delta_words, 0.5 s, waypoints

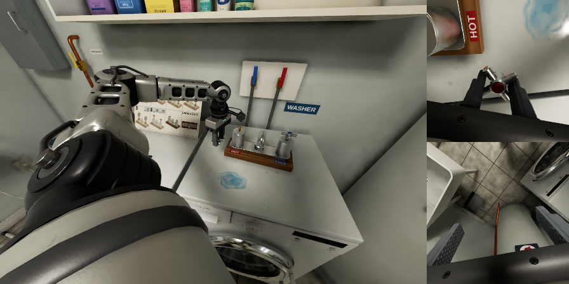R 439 55 -155, 0 100 0, -58 0 82, 110. L 21 367 483, 0 100 0, -59 0 -81, 34. Base. Head 55 38. Camera 475, 0 61 79, 100 0 0

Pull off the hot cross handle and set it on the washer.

R right 0 L left 19 down 77 near 11 ccw 16 close 34 B500500500
